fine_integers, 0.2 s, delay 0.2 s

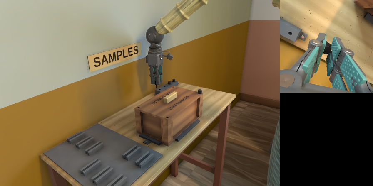R 803 -273 114, 0 -1 -100, -29 96 -1, 13. Camera 125 539 507, 65 -65 -40, -73 -68 -6
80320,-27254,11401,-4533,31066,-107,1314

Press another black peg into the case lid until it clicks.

76760,-18150,13272,-4545,31091,-21,729
